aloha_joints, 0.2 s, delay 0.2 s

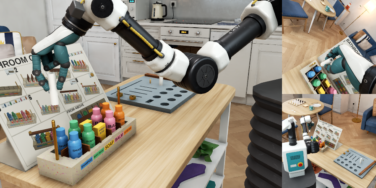R joints 61 -1 75 -17 -96 22, 674 -289 235, 2 3 -100, 88 -47 0, 9, tips 15 32 124, 24 59 125, 7 55 125, -10 43 56, -22 42 51. Torso joints 294. Base. Camera 800 383 429, -45 -83 -32, -88 48 -1
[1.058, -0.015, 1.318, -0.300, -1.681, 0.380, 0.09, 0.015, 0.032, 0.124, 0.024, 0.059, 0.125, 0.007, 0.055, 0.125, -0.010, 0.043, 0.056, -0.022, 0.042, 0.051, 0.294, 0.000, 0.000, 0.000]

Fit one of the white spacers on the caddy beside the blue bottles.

[1.034, -0.050, 1.290, -0.302, -1.619, 0.403, 0.00, 0.016, 0.041, 0.122, 0.023, 0.053, 0.123, 0.006, 0.052, 0.124, -0.011, 0.042, 0.056, -0.021, 0.042, 0.051, 0.294, 0.000, 0.000, 0.000]
